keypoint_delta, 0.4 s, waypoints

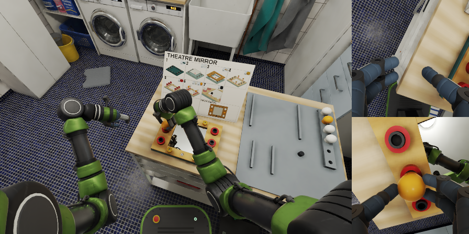R -50 705 413, 0 100 0, 84 0 -54, 30, tips 0 -23 145, 12 25 146, -12 24 147. L -248 681 406, 19 94 28, 98 -21 5, 32, tips 0 25 146, 12 -24 147, -12 -24 146. Base. Head 0 57. Camera 792, 0 84 54, 100 0 0

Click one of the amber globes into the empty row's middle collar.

R500514499512499492488499508t500511497i500492498m500490497 L501500500495501500503499500t500500500i500500500m500500500 B500500500
